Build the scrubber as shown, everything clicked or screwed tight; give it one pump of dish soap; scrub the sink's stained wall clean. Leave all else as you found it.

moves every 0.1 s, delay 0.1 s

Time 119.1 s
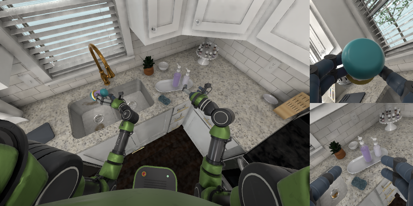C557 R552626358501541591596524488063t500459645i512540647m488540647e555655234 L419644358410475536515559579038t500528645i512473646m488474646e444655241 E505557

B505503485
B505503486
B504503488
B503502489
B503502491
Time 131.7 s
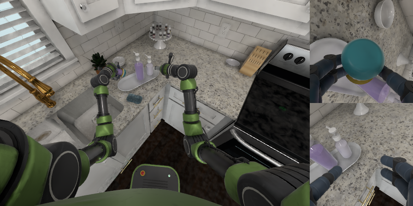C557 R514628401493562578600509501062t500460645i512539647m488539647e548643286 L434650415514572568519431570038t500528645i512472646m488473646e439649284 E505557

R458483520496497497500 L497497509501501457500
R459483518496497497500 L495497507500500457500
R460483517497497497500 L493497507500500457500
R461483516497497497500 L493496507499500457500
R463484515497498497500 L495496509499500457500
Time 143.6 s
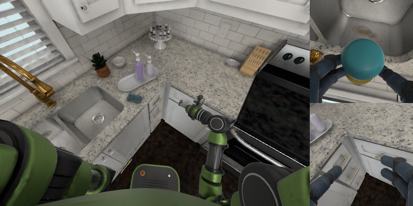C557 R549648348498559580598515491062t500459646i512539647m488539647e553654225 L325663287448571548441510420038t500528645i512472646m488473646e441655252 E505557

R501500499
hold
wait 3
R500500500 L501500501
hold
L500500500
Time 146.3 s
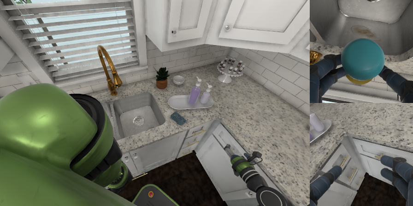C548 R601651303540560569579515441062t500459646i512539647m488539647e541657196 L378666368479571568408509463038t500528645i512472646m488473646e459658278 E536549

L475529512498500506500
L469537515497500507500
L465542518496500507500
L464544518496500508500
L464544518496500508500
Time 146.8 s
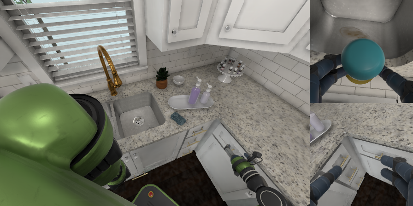C548 R601651303540560569579515441062t500459646i512539647m488539647e541657196 L368678374474571565407501463038t500528645i512472646m488473646e455658282 E536549

L465543518496501509500
L468541519497501508500
L472539519498500506500
L479536520499500504500
L484531521
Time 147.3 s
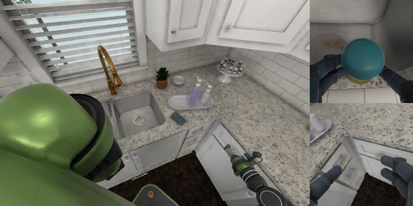C548 R602651303540560569579515441062t500459646i512539647m488539647e541657196 L353697382467572562407489464038t500528645i512472646m488473646e447655291 E536549

L490522520
L493513517
L495505513
L496502510
L497499507
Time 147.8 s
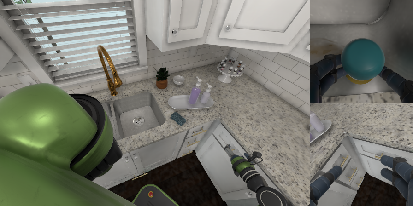C548 R602651303540560569579515441062t500459646i512539647m488539647e541657196 L348707390466571561408487464038t500528645i512472646m488473646e440652299 E536549

hold
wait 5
L500498498
hold
hold
hold
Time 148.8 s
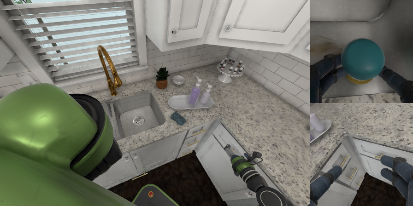C548 R602651303540560569579515441062t500459646i512539647m488539647e541657196 L347707392466571561408487464038t500528645i512472646m488473646e438651301 E536549

L499499501
L499499502t500467485i500526492
L499499502
hold
hold
L499499502
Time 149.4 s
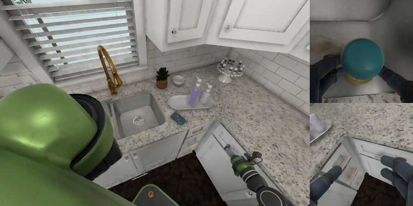C548 R602651303540560569579515441062t500459646i512539647m488539647e541657196 L347707393466571561408487464037t500527645i512472646m488473646e438650302 E536549

L498499504
hold
hold
hold
hold
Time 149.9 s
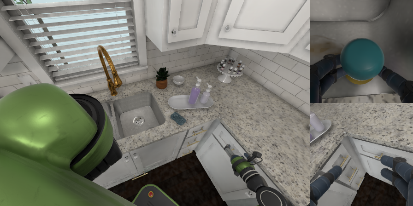C548 R601651304540560569579515441062t500459646i512539647m488539647e541657196 L347707393466572561408487464037t500527645i512472646m488473646e437650303 E536549

L517499510503499495500
L535499517505499489500
L551499523507499485500
L556498526507499484500
L558498526507499483500
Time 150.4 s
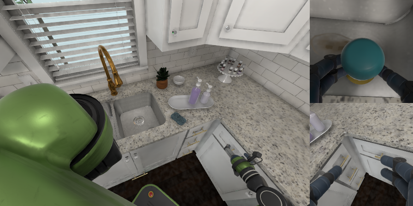C548 R602651304541560569579515441062t500459646i512539647m488539647e541657196 L358707398473572564407500462037t500528645i512473646m488474646e441651302 E536549

L558498527507500483500
L558499527508500482500
L555501525507500483500
L539511518505500488500
L518520508
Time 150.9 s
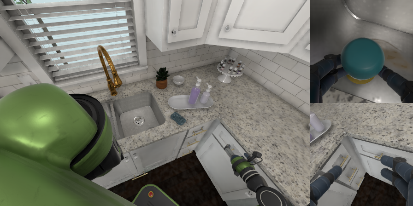C548 R601651303540560569579515441062t500459646i512539647m488539647e541657196 L381707407490570571411525462037t500528644i512472646m488474646e446653301 E536549

L489518496499500503500
L466509487497501510500
L450505482495501515500
L444500480494501516500t500469487i500528491m500527491
L442499479493501517500
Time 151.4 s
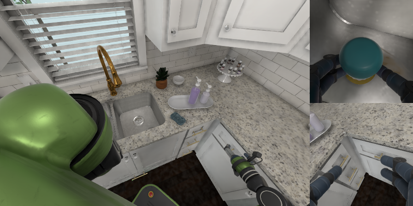C548 R601651303540560569579515441062t500459646i512539647m488539647e540657196 L373713404485571568409516463037t500526644i512471646m488473646e444652301 E536549

L442498479494500517500
L442498480494500518500
L445500481494500517500
L460509486496499512500
L480518493
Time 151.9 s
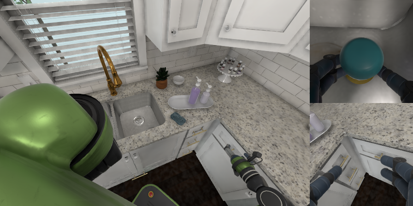C548 R601651303540560569579515441062t500459646i512539647m488539647e541657196 L350713394469572562407491465037t500526644i512471646m488473646e438650303 E536549

L508518504501498498500
L531512514504498491500
L547506521506498486500
L555500524507499484500t500468486i500527491m500525491
L558498526507499483500
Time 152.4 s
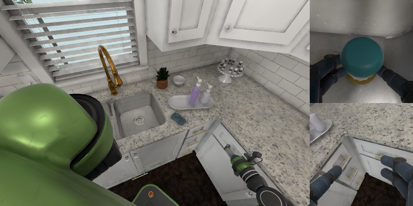C548 R602651303541560569579515441062t500459646i512539647m488539647e541657196 L358719397473572564408499462037t500527644i512472646m488474646e439650304 E536549

L558498526507500482500
L558498526507500482500
L554501525507500483500
L540510518505500488500
L519519510503500494500
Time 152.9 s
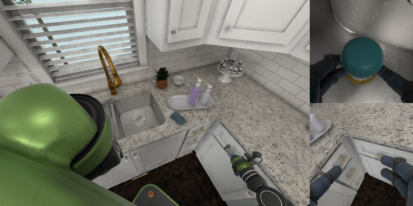C548 R601651303540560569579515441062t500459646i512539647m488539647e541657196 L381719406490570570411525462037t500527644i512472646m488474646e445652302 E536549

L493518500500501502500
L471512491497501509500
L455507486495501513500
L450501482494501515500
L447498481494500516500
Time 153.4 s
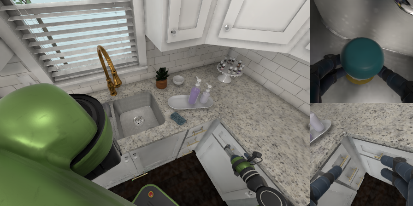C548 R601651303540560569579515441062t500459646i512539647m488539647e540657196 L374725403486571569409518463037t500527644i512472646m488473646e443651304 E536549

L447497481494500517500
L448497482494500516500
L450496483495500515500
L464491488497499511500
L479487494
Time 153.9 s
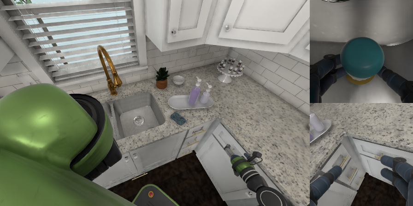C548 R601651303540560569579515441062t500459646i512539647m488539647e541657196 L354725395471572563407494464037t500527644i512472646m488473646e436648306 E536549

L491487499
L496491501500499501500
hold
hold
L498495502501499501500
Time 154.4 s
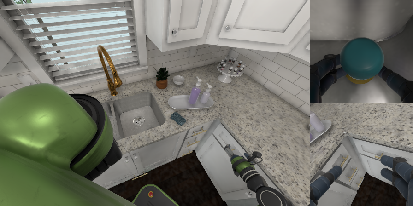C548 R601651303540560569579515441062t500459646i512539647m488539647e541657196 L351723393469572562407490464037t500527644i512472646m488473646e435648306 E536549

hold
L499495502
hold
hold
L515496508503499495500
L532496515505498490500
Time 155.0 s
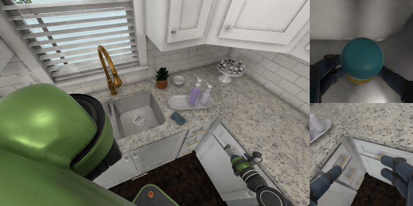C548 R601651303540560569579515441062t500459646i512539647m488539647e541657196 L351722393468572561407490464037t500527644i512472646m488473646e435648306 E536549

L546496521507498486500
L552497523507499485500
L553498524507499484500
L553499524507500484500
L552499523507500484500
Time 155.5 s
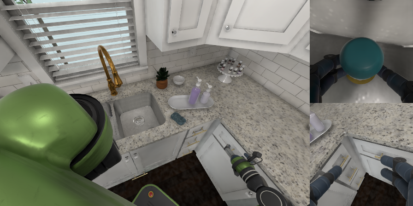C548 R602651303540560569579515441062t500459646i512539647m488539647e541657196 L367722400479572566408509461037t500527644i512472646m488473646e442651304 E536549

L549496523507500485500
L536486518505500489500
L517477511
L490477501500501503500
L467484492497501510500
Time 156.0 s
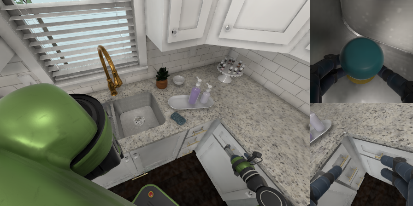C548 R602651303540560569579515441062t500459646i512539647m488539647e541657196 L384719407491570571412528462037t500527644i512472646m488474646e446652302 E536549

L451491484495501515500
L444495481494501516500
L442497479494500517500
L442498479494500517500
L443498479494500518500
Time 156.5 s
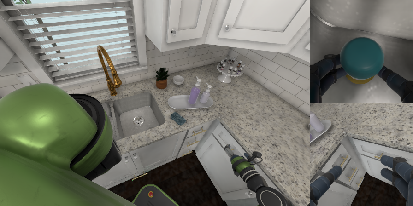C548 R601651303540560569579515441062t500459646i512539647m488539647e541657196 L366716401480572566407508463037t500527644i512472646m488473646e442651303 E536549

L446496481494500517500
L461486488496500512500
L481476496
L507477506502498498500
L529483515505498491500
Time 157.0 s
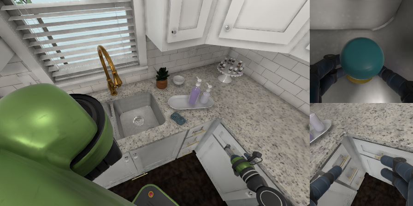C548 R601651303540560569579515441062t500459646i512539647m488539647e541657196 L348713393467572561407488465037t500527644i512472646m488473646e437649303 E536549

L545491521507498486500
L553495524507499484500
L555497525507499484500
L555498525507499484500
L555499525507499484500
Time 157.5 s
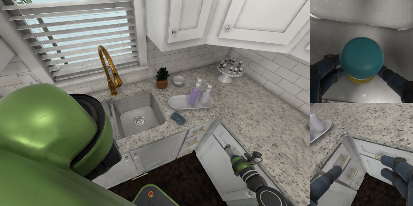C548 R602651304540560569579515441062t500459646i512539647m488539647e541657196 L364710400478572565408506462037t500527644i512472646m488474646e442652302 E536549

L552499524507500484500
L538498518
L522498512503501493500
hold
hold
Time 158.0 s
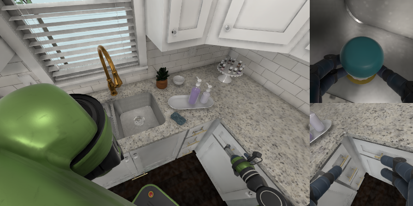C548 R601651304540560569579515441062t500459646i512539647m488539647e541657196 L382710407490570571411526461037t500527644i512472646m488474645e446653301 E536549

hold
hold
L505498495
L507496485501500501500
L502487472499500503500
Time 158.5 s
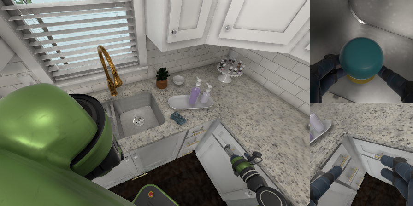C548 R602651303540560569579515441062t500459646i512539647m488539647e541657196 L383709406491570571412527462037t500527644i512472646m488474646e447653301 E536549

L492476464498500506500
L482465461497501509500
L476460460496501511500
L477456461496501510500
L482453462497500509500
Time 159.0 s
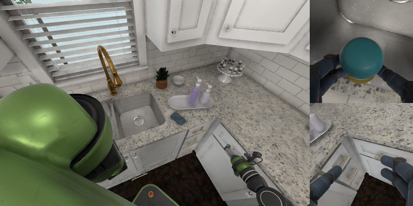C548 R601651303540560569579515441062t500459646i512539647m488539647e541657196 L378698392484571568409516462037t500527644i512472646m488474646e451656290 E536549

L493450463498500506500
L503447463
L510445464
L513446465
L512454470
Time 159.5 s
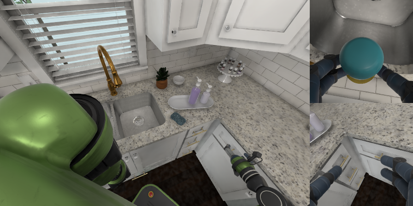C548 R601651303540560569579515441062t500459646i512539647m488539647e541657196 L376676376479572566408509462037t500527644i512472646m488474646e456658282 E536549

L510465477
L506478487
hold
L501496497
hold
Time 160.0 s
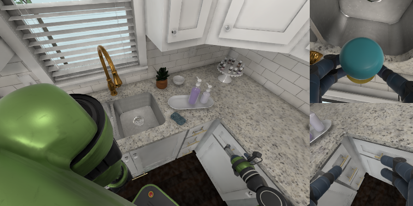C548 R601651303540560569579515441062t500459646i512539647m488539647e541657196 L379665369479572567408509462037t500527644i512472646m488474646e458658279 E536549

hold
hold
L501498506503495495500
L502496515507490488500
L503494525513485481500
L503494531517482476500
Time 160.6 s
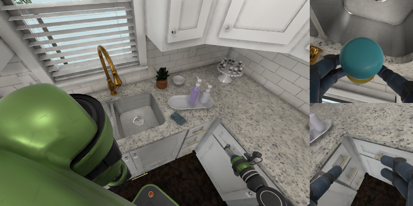C548 R601651303540560569579515441062t500459646i512539647m488539647e541657196 L380664372480570569412518456037t500527644i512472646m488474646e457658280 E536549

L503494533520480472500
L502494533520479470500
L501493531520479470500
L500493530519478470500
L498494528517478469500
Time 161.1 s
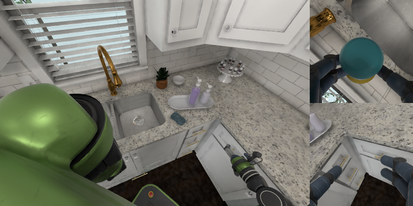C548 R601651303540560569579515441062t500459646i512539647m488539647e541657196 L381662387484556581444563446037t500527644i512472646m488474646e450656289 E536549

L497495526516478468500
L496496524515477468500
L495497523513477468500
L494498522511477467500
L493499521510477467500
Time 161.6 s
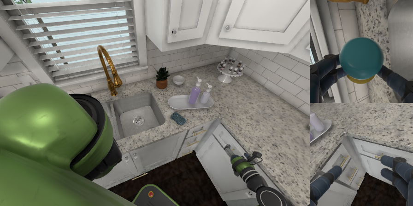C548 R601651303540560569579515441062t500459646i512539647m488539647e541657196 L379661399478545586499588453037t500527644i512472646m488474646e443653297 E536549

L493500520508476467500
L494501519507476466500
L494503518505476466500
L495504517504476466500
L495504518503476466500
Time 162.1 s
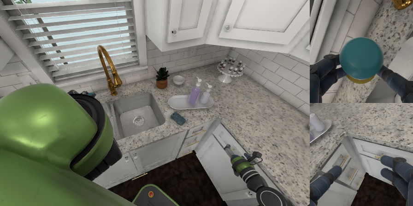C548 R602651303540560569579515441062t500459646i512539647m488539647e541657196 L376662408471549582555579473037t500527644i512472646m488474646e436649304 E536549

L496505518502477466500
L497505520501477465500
L497505521500476466500
L497505524500475466500
L497505527500474467500
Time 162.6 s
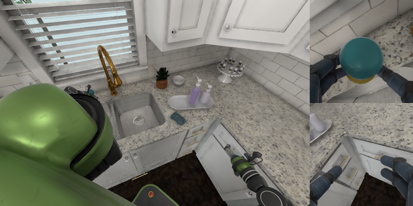C548 R602651303540560569579515441062t500459646i512539647m488539647e541657196 L374665417471563572591541501037t500527644i512472646m488474646e430643311 E536549

L495505532500473469500
L493506535501473472500
L495510527501480481500
L497514514
L499515503
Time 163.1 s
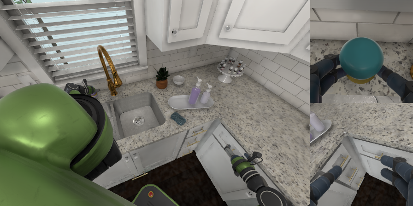C549 R602651303540560569579515441062t500459646i512539647m488539647e541657196 L372669429475574562594503535037t500527644i512472646m488474646e424635321 E536549

L500513498
L501511498
L501508498
L500506499
L500505499
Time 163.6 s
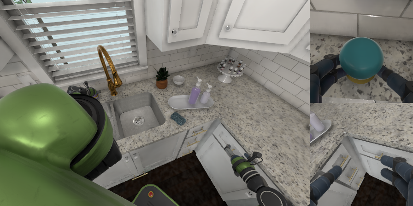C548 R602651303540560569579515441062t500459646i512539647m488539647e541657196 L372675430474574562593502536037t500527644i512472646m488474646e424635321 E536549

hold
L500500498
hold
hold
Lt500475491i500521494m500519494
Lt500491498i500507499m500507499
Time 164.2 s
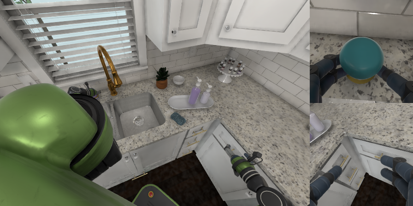C548 R602651303540560569579515441062t500459646i512539647m488539647e541657196 L372676430474574562593502536037t500527644i512472646m488474646e424635321 E536549

L500499498t500501500i500499500m500499500
Lt500502500i500498500m500498500
Lt500503500i500497500m500497500
Lt500503500i500496500m500496500
Lt500513501i500488500m500487501
Lt500514501i500488500m500486501
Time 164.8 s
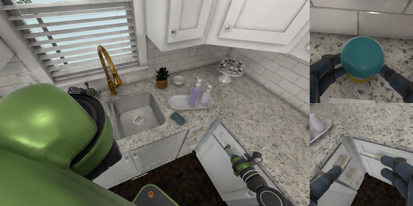C548 R602651303540560569579515441062t500459646i512539647m488539647e541657196 L372676430474574562593502536046t500532644i512467647m488469646e424635321 E536549

Lm500489500
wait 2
Lm500499500
hold
L501498499
L501497498
L501497497
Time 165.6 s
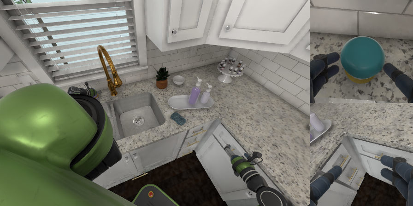C548 R602651303540560569579515441062t500459646i512539647m488539647e541657196 L372676430474574562593502536071t500545645i512457647m488456647e424635321 E536549

L501496496
L502494494
L503490491
L506482484
L510473477
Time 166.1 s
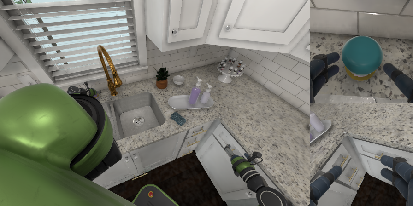C548 R602651303540560569579515441062t500459646i512539647m488539647e541657196 L373674428474574562593502536071t500545645i512457647m488456647e425636320 E536549

L513464470
L514460466
L514461466
L512465470
L508476479
